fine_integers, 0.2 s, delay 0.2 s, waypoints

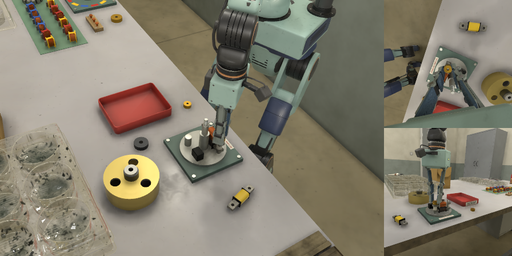R 499 150 89, 0 0 -100, 96 27 0, 22. Base. Camera 1084 451 755, -59 -39 -71, -59 80 5
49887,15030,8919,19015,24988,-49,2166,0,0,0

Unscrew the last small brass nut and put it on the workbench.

49824,15047,8896,5505,30944,7,1258,-12,46,0
